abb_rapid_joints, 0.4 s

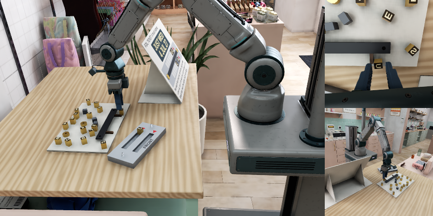R joints 9 40 -4 100 4 41 -20, 577 -113 54, 0 0 -100, 7 -100 0, 26. Torso joints 559. Base. Camera 253 916 629, 13 -86 -49, -99 -11 -6
MoveAbsJ [9.4,39.8,-4.2,99.5,4.5,40.9,-20.2], vmax, fine, tool0;
g_MoveTo 25.9;
Set_torso [559.0];
Set_base [0.0,0.0,0.0];

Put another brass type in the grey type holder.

MoveAbsJ [9.4,41.2,-4.0,99.4,4.5,39.6,-20.5], vmax, fine, tool0;
